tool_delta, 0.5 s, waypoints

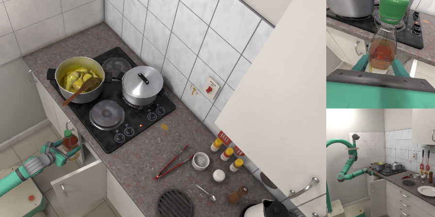R -239 1494 670, 45 57 69, 84 -1 -54, 72. Camera 2394, 14 84 53, 99 -16 0

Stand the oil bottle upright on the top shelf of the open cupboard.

R351488618485499511493
